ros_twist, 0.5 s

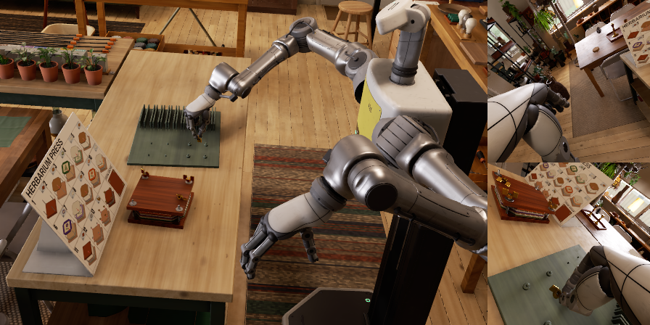R 616 -365 72, 0 0 -100, 89 46 0, 0, tips 17 42 134, 18 56 135, 7 48 68, -11 47 60. L 402 614 409, 0 0 -100, -97 -26 0, 104, tips 9 10 133, 25 -112 135, 6 -113 135, -11 -113 131. Base. Camera 507 1358 1107, -3 -83 -55, -100 0 6

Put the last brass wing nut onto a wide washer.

right_twist: {linear: {x: 0.128, y: 0.230, z: 0.068}, angular: {x: -0.01, y: 0.00, z: 0.36}}
right_gripper: {position: 0.000}
right_thumb: {thumb_x: -0.003, thumb_y: 0.001, thumb_z: 0.000}
right_index: {index_x: 0.000, index_y: 0.000, index_z: 0.000}
right_middle: {middle_x: 0.000, middle_y: 0.000, middle_z: 0.000}
right_ring: {ring_x: 0.000, ring_y: 0.000, ring_z: 0.000}
left_twist: {linear: {x: 0.001, y: 0.001, z: -0.001}, angular: {x: 0.00, y: 0.00, z: 0.00}}
left_gripper: {position: 0.104}
left_thumb: {thumb_x: 0.000, thumb_y: 0.000, thumb_z: 0.000}
left_index: {index_x: 0.000, index_y: 0.000, index_z: 0.000}
left_middle: {middle_x: 0.000, middle_y: 0.000, middle_z: 0.000}
left_ring: {ring_x: 0.000, ring_y: 0.000, ring_z: 0.000}
cmd_vel: {linear: {x: 0.000, y: 0.000}, angular: {z: 0.000}}
